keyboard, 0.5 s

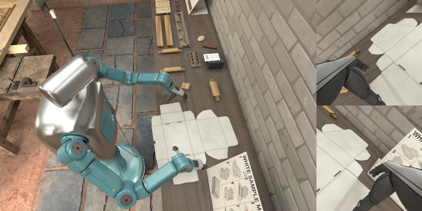R 115 1126 329, -17 99 5, 98 16 14, 96, tips 15 -12 123, 21 106 124, 4 106 125. L 52 1126 767, -15 98 -9, -98 -16 -14, 96, tips 15 12 123, 21 -106 124, 4 -106 125. Base. Camera 2058, -5 83 55, 100 6 0

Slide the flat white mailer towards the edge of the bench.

R> a1 f15 L> f16
